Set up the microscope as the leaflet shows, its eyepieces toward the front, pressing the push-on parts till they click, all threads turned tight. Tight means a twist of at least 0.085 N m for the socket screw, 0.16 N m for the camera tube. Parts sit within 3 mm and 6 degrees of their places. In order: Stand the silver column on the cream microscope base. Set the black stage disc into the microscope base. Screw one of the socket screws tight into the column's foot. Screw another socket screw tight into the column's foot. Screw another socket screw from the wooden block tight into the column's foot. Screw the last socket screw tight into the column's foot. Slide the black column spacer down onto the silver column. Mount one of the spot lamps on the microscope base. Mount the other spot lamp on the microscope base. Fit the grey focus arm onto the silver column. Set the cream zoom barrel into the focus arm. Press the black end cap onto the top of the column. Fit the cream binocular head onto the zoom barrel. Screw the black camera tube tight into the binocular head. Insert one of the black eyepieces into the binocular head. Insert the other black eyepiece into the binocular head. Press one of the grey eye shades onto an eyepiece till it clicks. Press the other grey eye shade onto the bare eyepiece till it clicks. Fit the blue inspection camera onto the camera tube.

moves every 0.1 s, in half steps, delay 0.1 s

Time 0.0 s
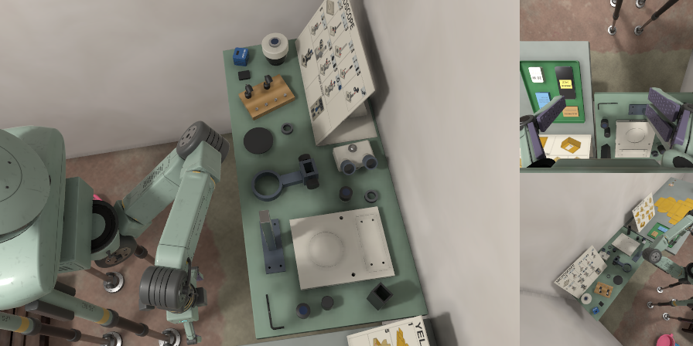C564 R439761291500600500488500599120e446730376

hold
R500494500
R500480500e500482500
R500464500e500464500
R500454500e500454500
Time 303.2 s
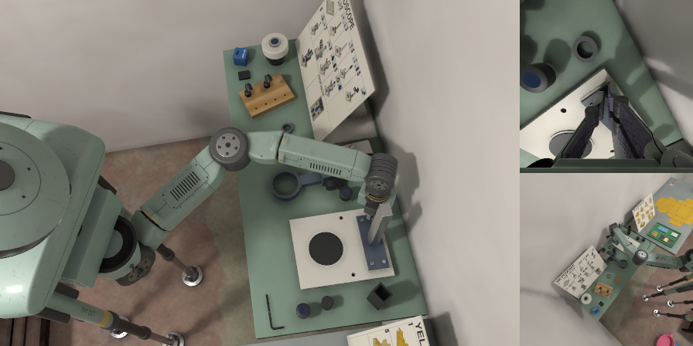C564 R550810359503600491574492433008e459748383

R498500499501526498500
R500502500
hold
hold
hold
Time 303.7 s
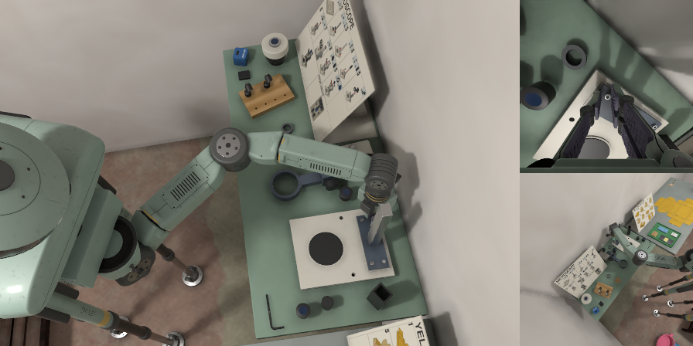C564 R550810359503600491570492429016e460749384

R500500500499456504500
R500500500498414508500
R501500498497392510500
R499500497497392510500
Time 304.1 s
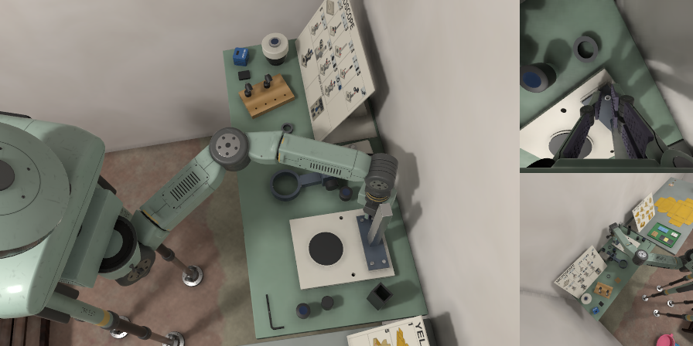C564 R550810359503600491595494470016e460747383

R501500498497392510500
R501498498495398509500
R501500498498434506500
R500500500499474502500
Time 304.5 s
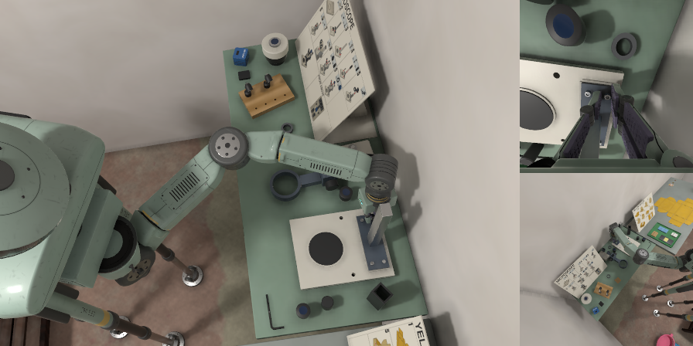C564 R550810359503600491594500535016e459745382

hold
R500500500500500500491
R500500500
hold
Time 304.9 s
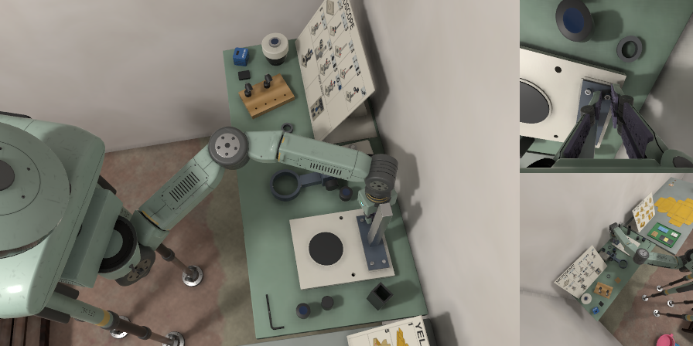C564 R550810359503600491593500537009e459745382

hold
R498500499500508500500
R498500499501544498500
R498500499502582494497
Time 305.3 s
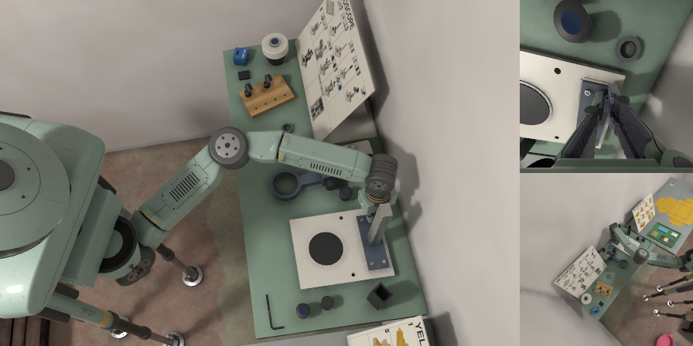C564 R550810359503600491597499526006e460745382

R497500501503604490500
R499500502503610490500
R499500502503610490500
R499500502503604490510
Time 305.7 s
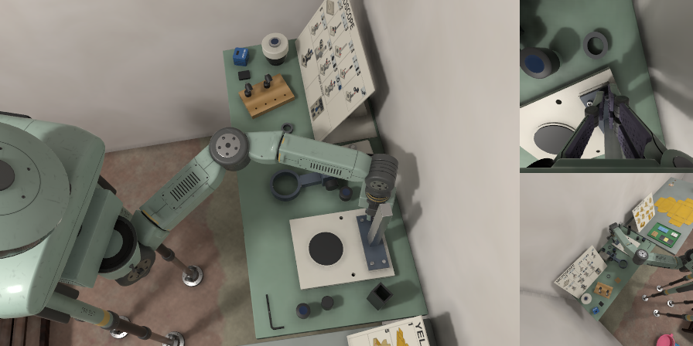C564 R550810359503600491583493445005e460748383

R499500502502568494500
hold
hold
R500500500498500499500
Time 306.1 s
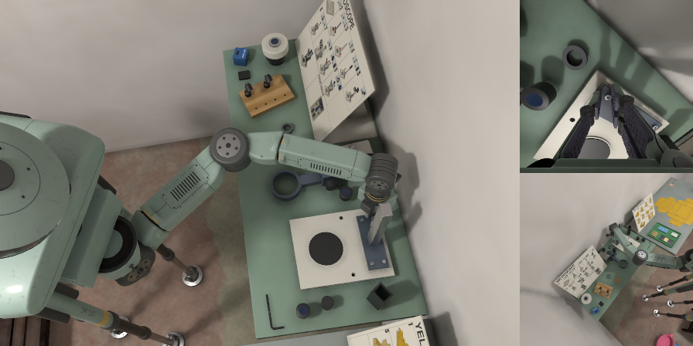C564 R550811359503600491570492429016e460749383

hold
R500500500500500500500
hold
hold
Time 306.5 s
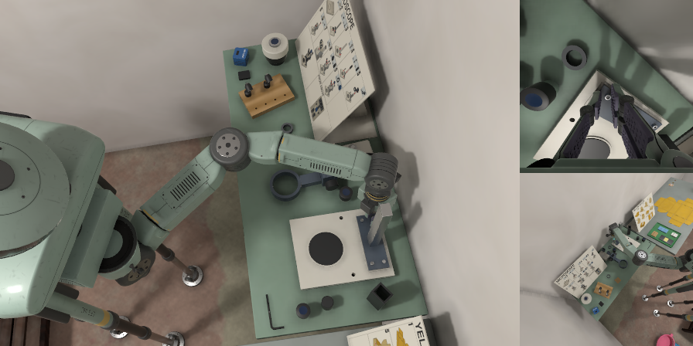C564 R550810359503600491570492429016e460749383

R500500500499456504500
R501500498498412508500
R499500496497388510500
R499500496497388510500
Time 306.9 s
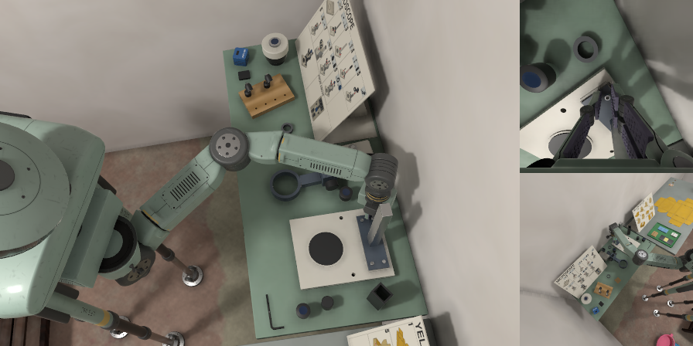C564 R550811359503600491598495481016e459747383

R501498498497388510500
R501498498497398510500
R500500500498434508500
R500500500497474503500
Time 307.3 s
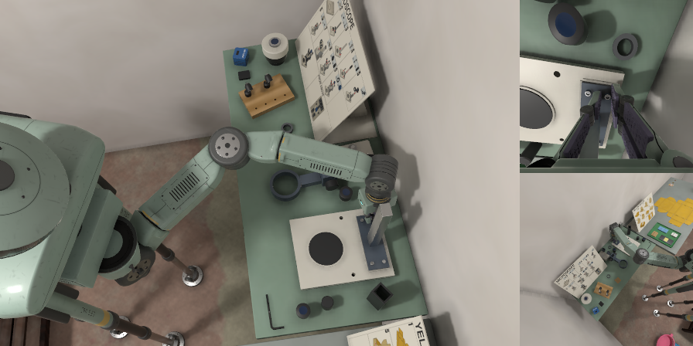C564 R550810358503600491593501537016e460744382

hold
R500500500500500500491
R500500500
hold
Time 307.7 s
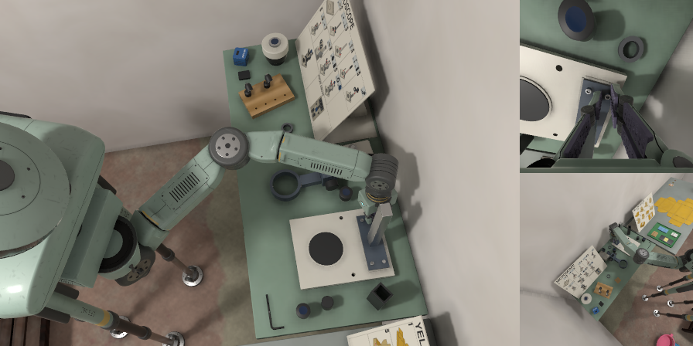C564 R550810359503600491592501539007e460744382

hold
R499500497501508498500
R498500499501544496500
R498500499502584492497
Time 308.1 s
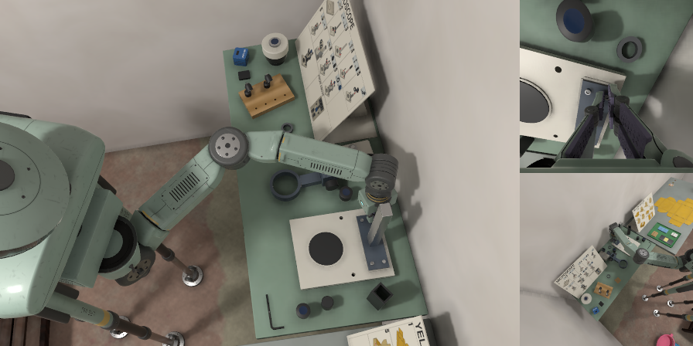C564 R550810359503600491596500529006e460745382

R498500499503608490500
R498500499503614490500
R499500502503614490500
R499500502503608490510
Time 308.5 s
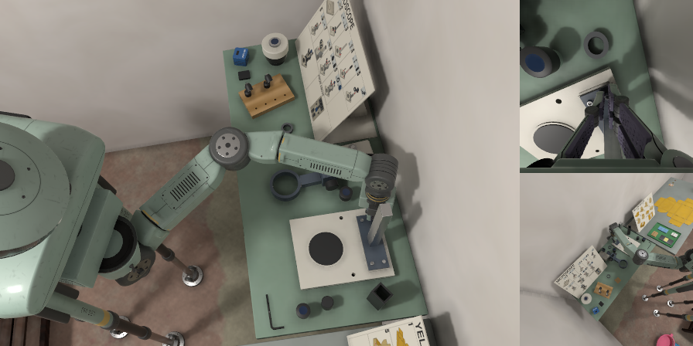C564 R550810359503600491588493453005e460747383

R500500500502568494500
R498502499
hold
hold
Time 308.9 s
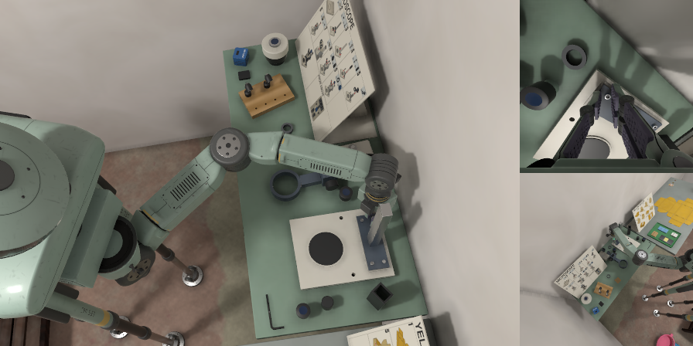C564 R550811359503600491570492429016e460748383

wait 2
R500500500499458504500
R501500498498416508500
R501500498497394510500
R501500498497392510500
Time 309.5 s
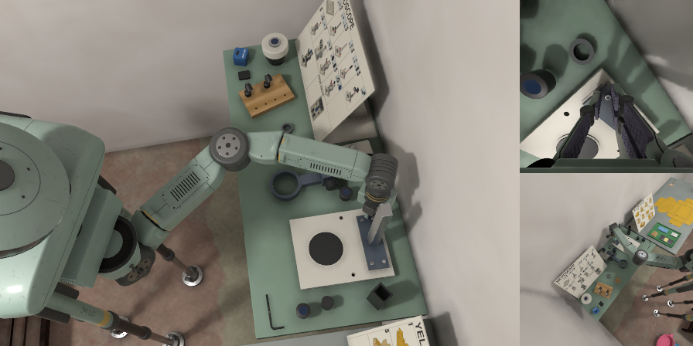C564 R550811359503600491591494460016e460747383

R501500498497392510500
R501500498498398508500
R500500500498436506500
R500498500499476502500
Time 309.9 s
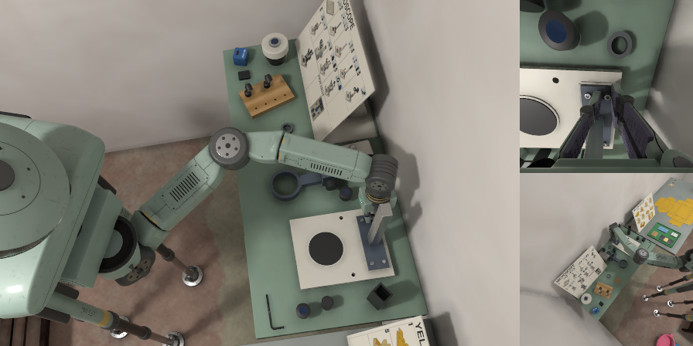C564 R550811358503600492595500531016e460744382

hold
R500500500500500500491
hold
hold
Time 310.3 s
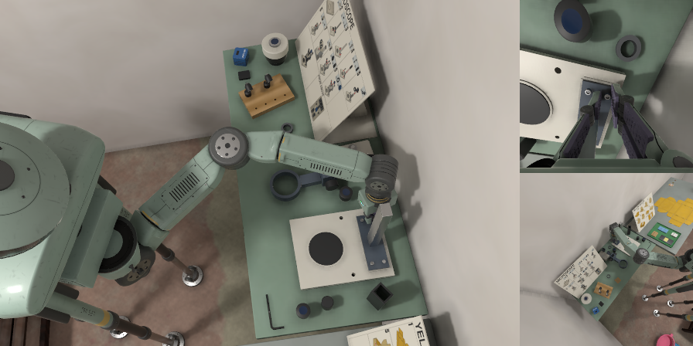C564 R550810358503600491594500535015e460744382

hold
hold
hold
R498500499500508500497
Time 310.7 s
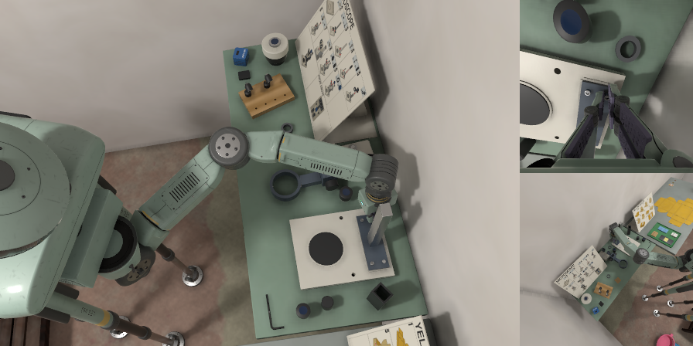C564 R550810359503600491594500535006e460744382

R498500499501542496500
R498500499502580492500
R498500499503604490500
R497500501502608492500
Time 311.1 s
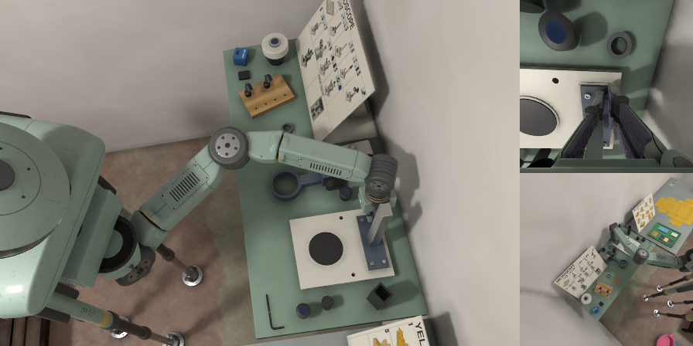C564 R550811359503600492599496488005e459746383

R499500502502606492500
R499500502502602492510
R500500500502568494500
hold
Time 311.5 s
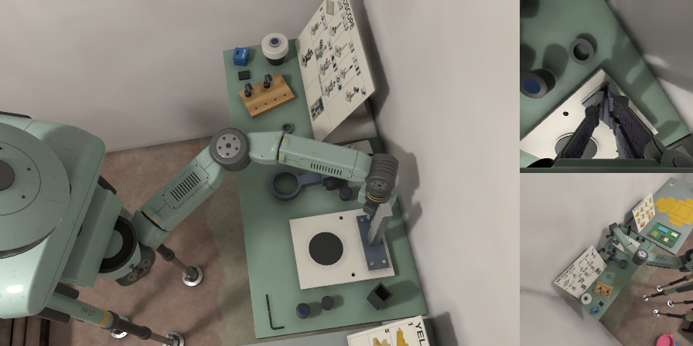C564 R550810359503600492573492432007e460748383

hold
hold
hold
R500500500497460503500
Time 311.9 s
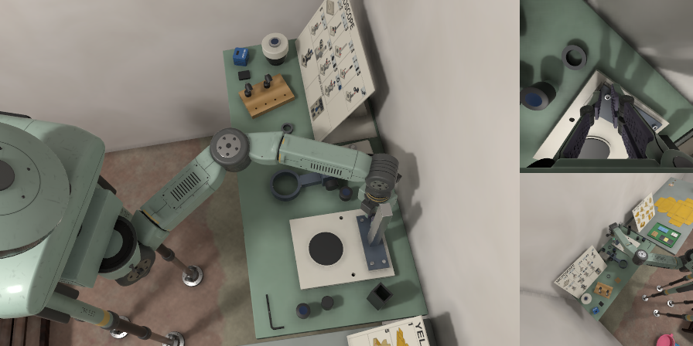C564 R550811359503600491570492429016e460748383

R498500499496418507500
R498500499497398510500
R501500498499398510500
R501500496497396510500e501496498
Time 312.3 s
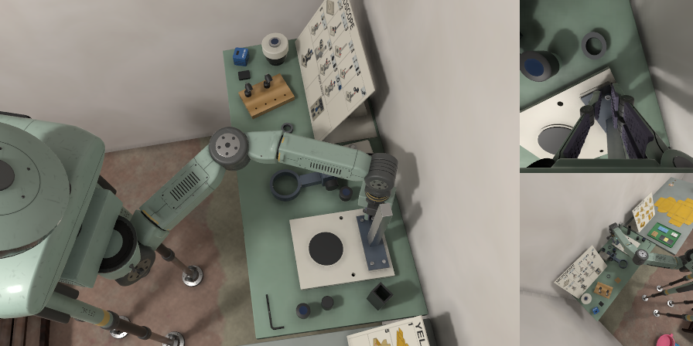C564 R550811359503600491599496485016e460746383

R501500498498404508500
R500500500498436506500
hold
R500500500500496500500
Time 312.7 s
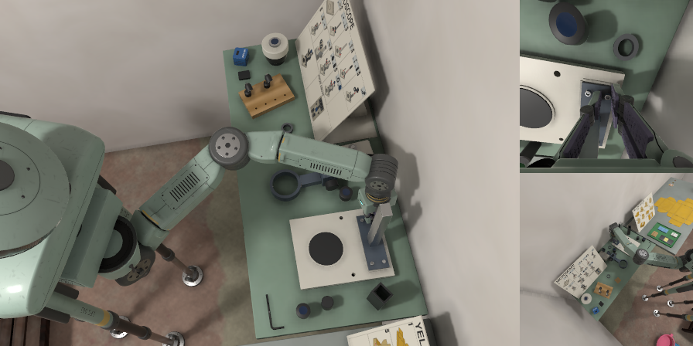C564 R550810358503600491595500531016e460746382

R500500500500500500491
hold
hold
hold
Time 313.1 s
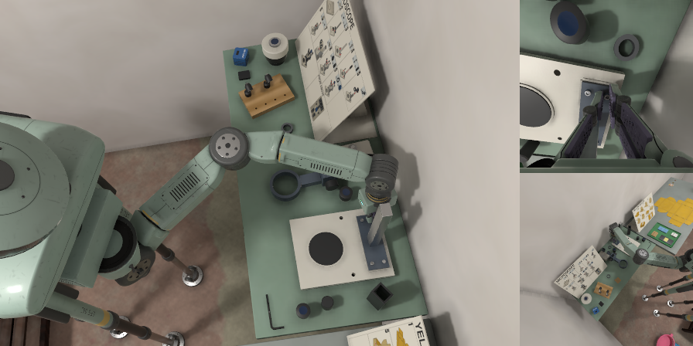C564 R550810359503600491595500531006e460745383

R498500499500508500500
R498500499501542496500
R498500499502578492497
R498502499503600490500
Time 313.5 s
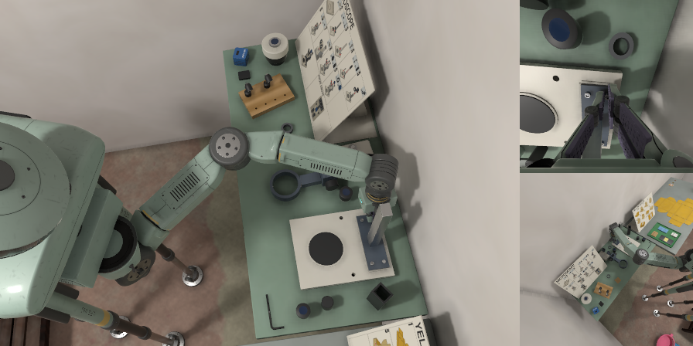C564 R550810359503600491600497505006e459746383

R497502501502604492500
R499502502502604492500
R499502502502598492510
R500502500502566494500
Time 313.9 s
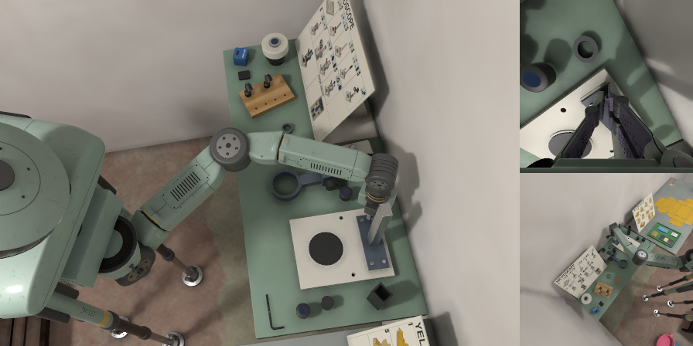C564 R550810359503600491574492433009e460749383

R498502499
hold
hold
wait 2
R500500500499460504500
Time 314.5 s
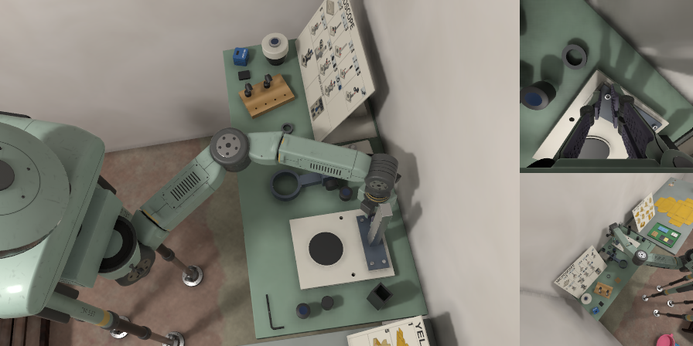C564 R550811359503600491570492429016e460749384

R500500500498418508500
R501500498497396510500
R501500498497394510500
R501500498497392510500
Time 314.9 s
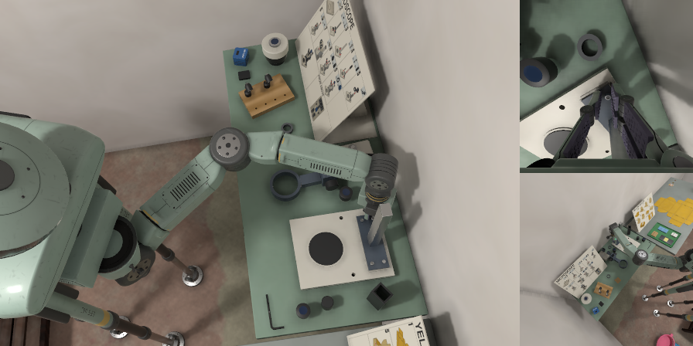C564 R550811359503600491597495477016e460747383

R501500498498400508500
R501500498498438506500
R500500500499474502500
hold
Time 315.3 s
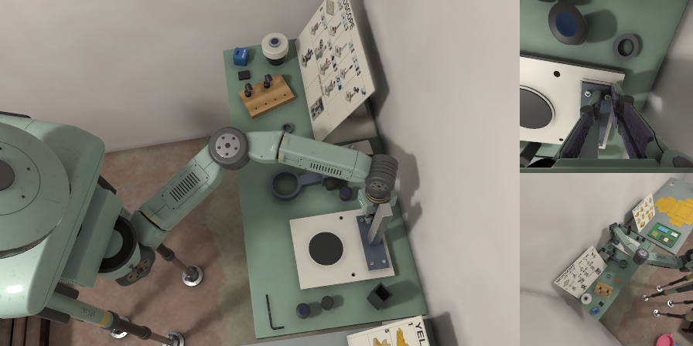C564 R550811358503600491594500533016e460745382

R500500500500500500491
hold
hold
hold
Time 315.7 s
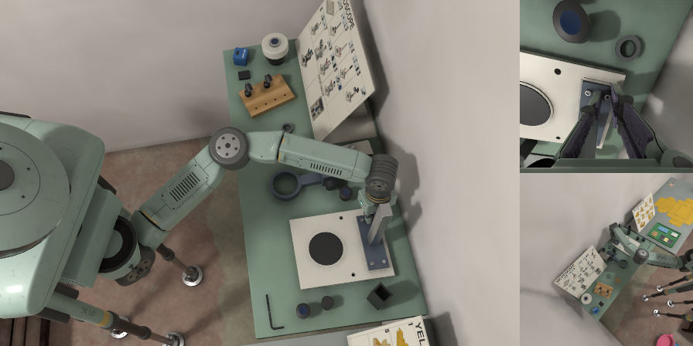C564 R550811359503600491594500533007e460745382

hold
hold
R498500499500506500497
R498500499501542496500
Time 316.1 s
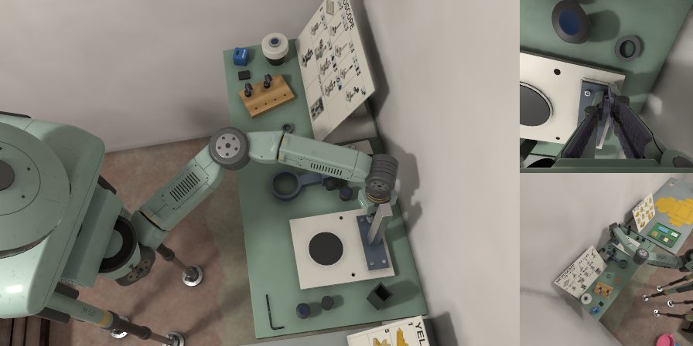C564 R550811359503600491594500533006e460745382

R498500499502580492500
R497500501503604490500
R497500501502606492500
R499500502502608492500
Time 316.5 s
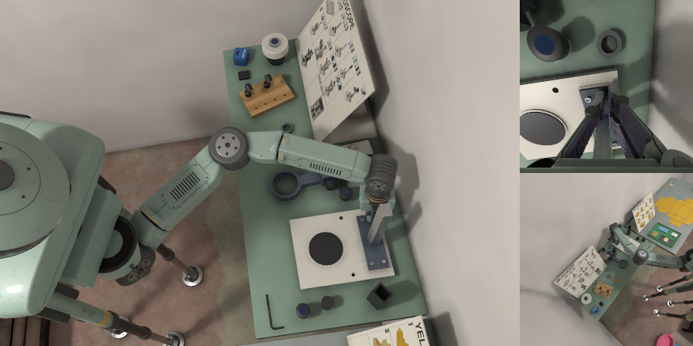C564 R550811359503600492595494470005e459747383

R499500502502600492510
R498500499500566494500
hold
R500502500501506498500
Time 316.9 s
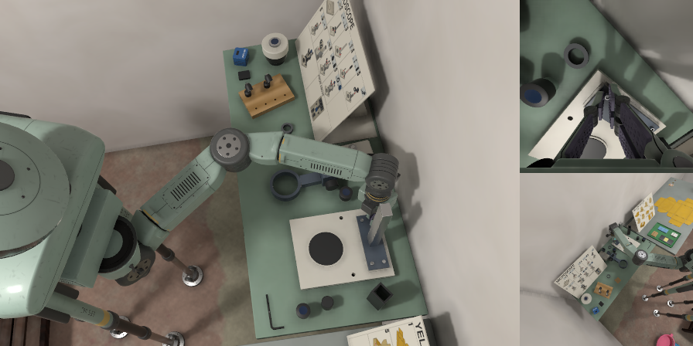C564 R550810359503600491571492430015e459749384

hold
R501500503500500500500
R500500500
hold
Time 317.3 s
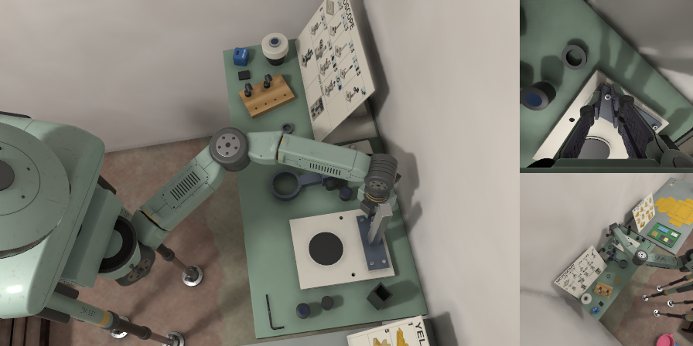C564 R550811359503600491570492429016e459749384

hold
R500500500499462504500
R501500498498424508500
R501500498498404508500
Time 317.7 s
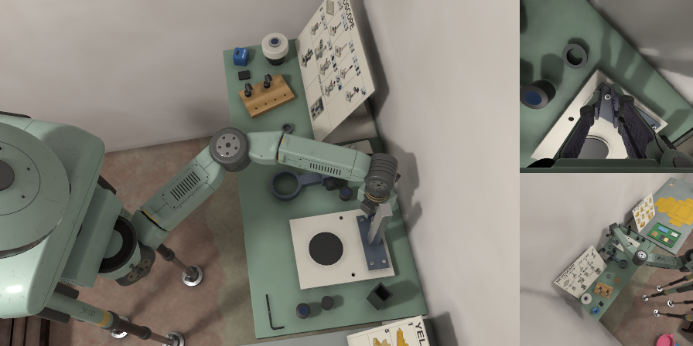C564 R550811359503600491581493442016e460748383

R499500497498402508500
R498500499497400510500
R501500498497410510500
R501500498498442506500
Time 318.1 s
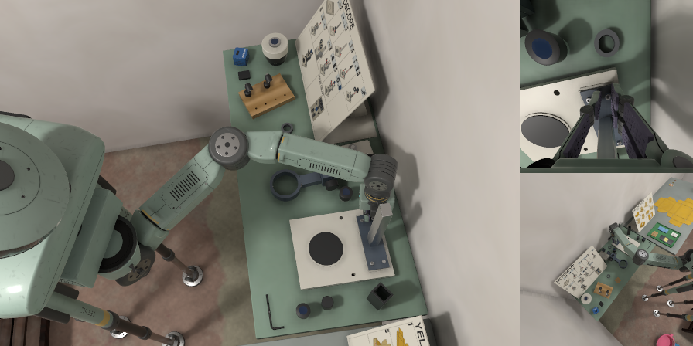C564 R550810358503600491599499515016e460746383

hold
R500500500
R500500500500500500491
hold
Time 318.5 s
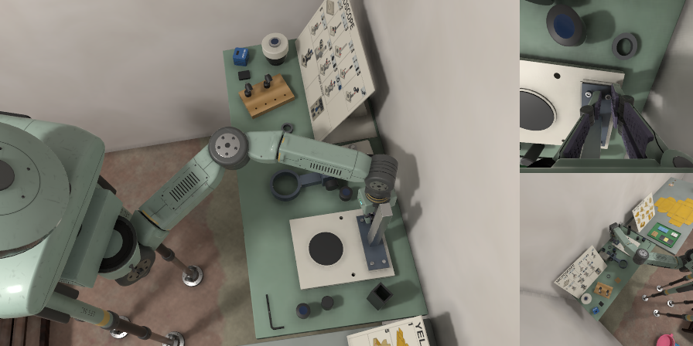C564 R550811358503600491597499525016e460745383

R500500500
hold
R499500497500508500500
R498500499501540496500
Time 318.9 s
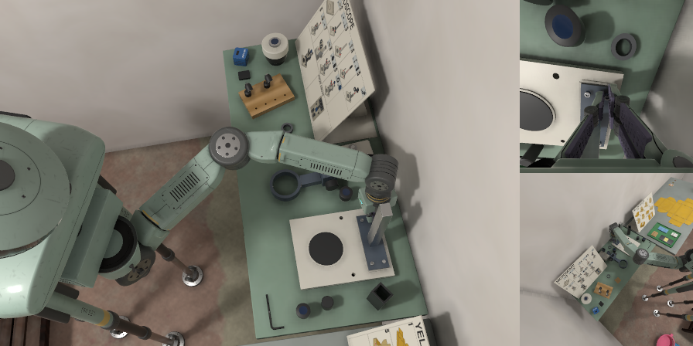C564 R550811359503600491597499525006e460745383

R498500499502574494497
R498500499502594492500
R498500499502600492500
R498500499502600492500
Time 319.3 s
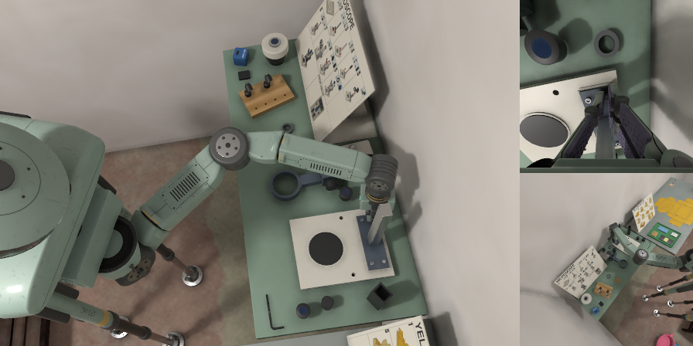C564 R550811359503600492597495475005e460747383

R498500499502594492510
R498500499500560494500
R498500499499526497500
hold
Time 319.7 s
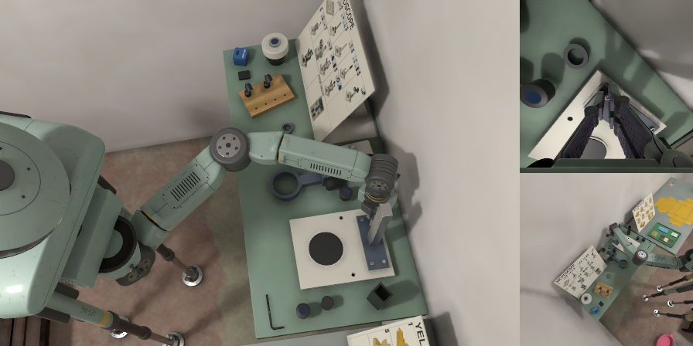C564 R550811359503600491570491429016e459749384

hold
hold
R500500500499458504500
R501500498498416508500
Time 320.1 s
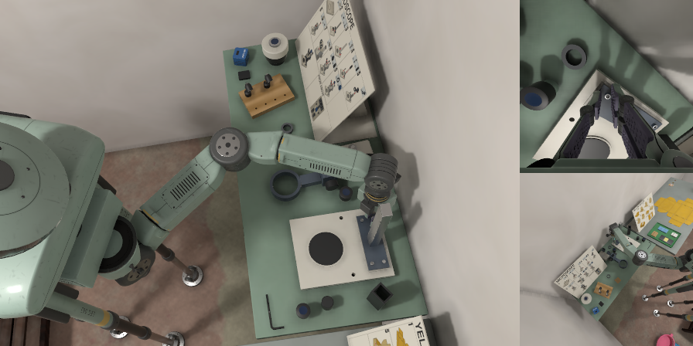C564 R550811359503600491577492437016e459748384

R501500498497398510500
R499500497497394510500
R500500500497392510500
R501500498497402510500
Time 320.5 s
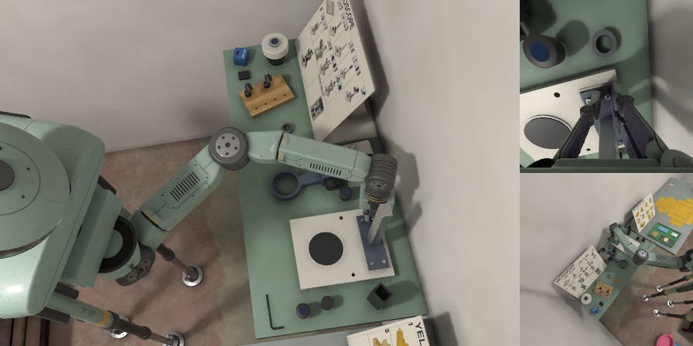C564 R550811359503600491599498514016e459746383

R501500498498436506500
R501500498499474502500
hold
R500500500500500500491
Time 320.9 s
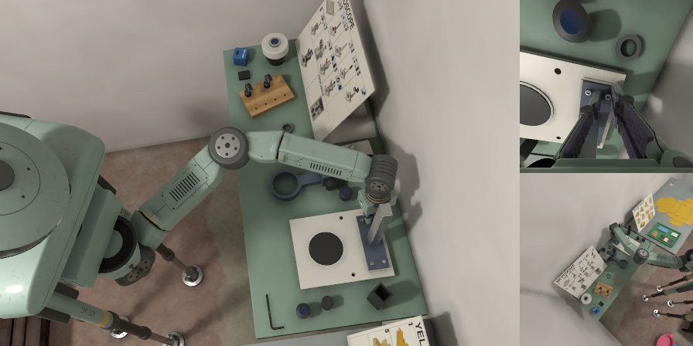C564 R550811358503600491594500534016e460745382

hold
hold
hold
hold
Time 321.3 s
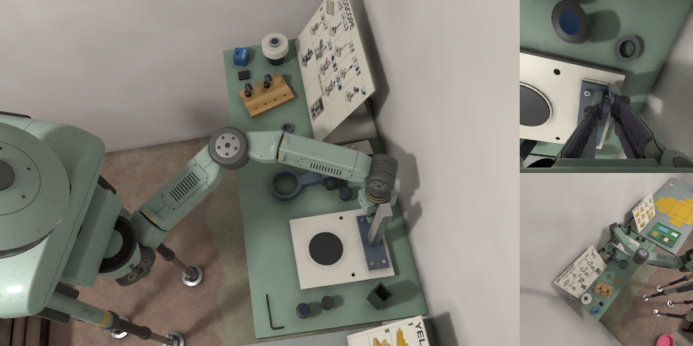C564 R550811359503600491594500533006e459745382

hold
R499500497500508500500
R498500499501542498497
R498500499502580494500
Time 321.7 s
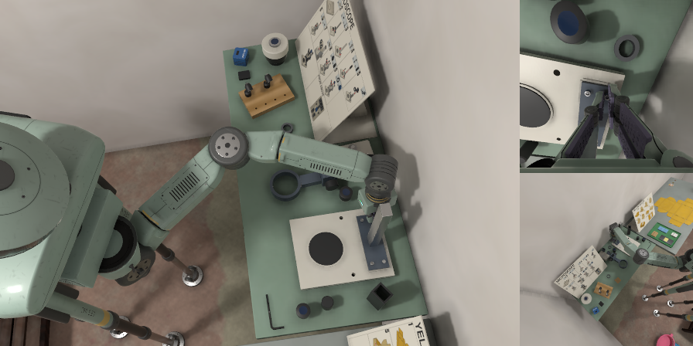C564 R550811359503600491599499516006e460745382

R498500499502602492500
R498500499503608490500
R498500499501610490500
R498500499500600492510
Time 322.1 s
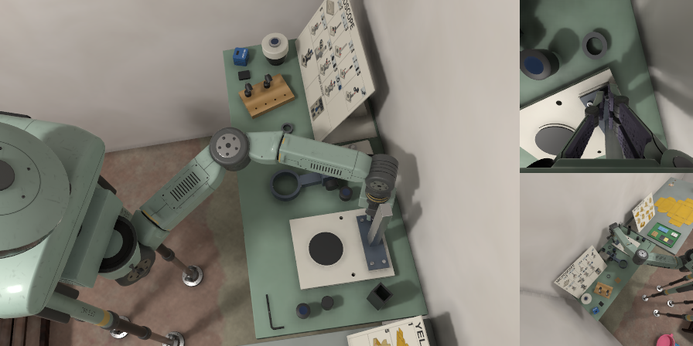C564 R550811359503600491588493452005e460747383

R498500499502566494500
R498500499501528498500
hold
hold
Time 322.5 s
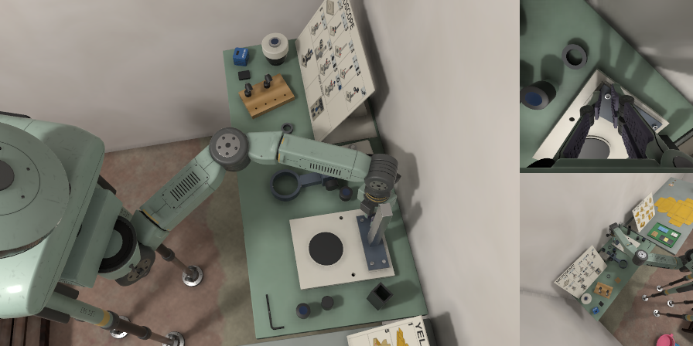C564 R550811359503600491570492429016e460748383

hold
R500500500499458504500
R501500498498416508500
R501500498497396510500
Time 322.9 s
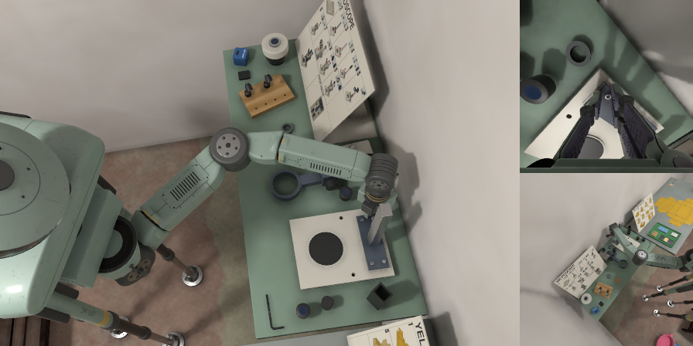C564 R550811359503600491587493451016e460748383

R501500498497392510500
R501500498497392510500e498494499
R501500498498400508500
R500502500498434506500
